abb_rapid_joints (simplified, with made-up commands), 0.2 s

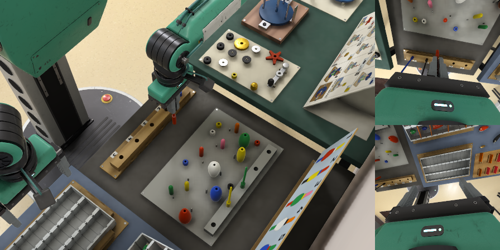R joints 113 69 -89 119 -71 106 -127, 452 -344 1063, 0 0 -100, 0 -100 0, 110. L joints 93 25 -93 118 91 -88 93, 445 33 892, 0 1 -100, 0 -100 -1, 4. Torso joints 542. Base. Camera 858 -423 1797, -33 41 -85, 79 61 -2
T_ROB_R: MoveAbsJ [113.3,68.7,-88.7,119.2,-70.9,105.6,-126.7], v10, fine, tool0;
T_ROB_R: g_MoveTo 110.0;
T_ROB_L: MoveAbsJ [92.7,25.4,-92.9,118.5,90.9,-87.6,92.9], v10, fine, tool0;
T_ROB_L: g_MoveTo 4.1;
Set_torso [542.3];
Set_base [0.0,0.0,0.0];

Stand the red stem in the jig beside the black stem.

T_ROB_R: MoveAbsJ [113.3,68.6,-88.7,119.1,-70.9,105.7,-126.7], v10, fine, tool0;
T_ROB_L: MoveAbsJ [92.9,22.2,-93.2,122.8,91.0,-86.9,100.4], v300, fine, tool0;
T_ROB_L: g_MoveTo 0.1;
Set_torso [541.4];
Set_base [-0.1,0.0,0.0];
